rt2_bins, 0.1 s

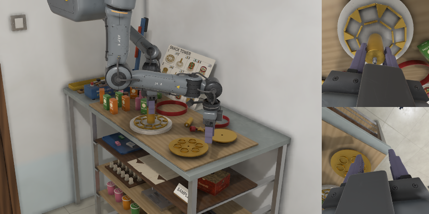R 332 -399 158, 0 0 -100, -74 -67 0, 57. L 368 84 97, 0 0 -100, 40 92 0, 39. Base. Camera -731 -1584 935, 53 76 -38, 82 -57 1

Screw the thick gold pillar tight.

0 128 128 128 128 128 128 101 128 128 128 128 128 128 164 128 128 128
